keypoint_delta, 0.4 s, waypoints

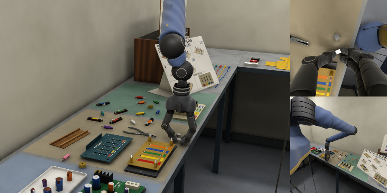R 141 592 1272, 1 100 0, 98 -1 -22, 10, tips 0 -18 177, 15 14 178, -15 14 177. Base. Camera 1465, 1 32 95, 100 -2 0

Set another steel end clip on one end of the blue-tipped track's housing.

R500501500511500498491500502t500508497i500493498m500495498 B500500500
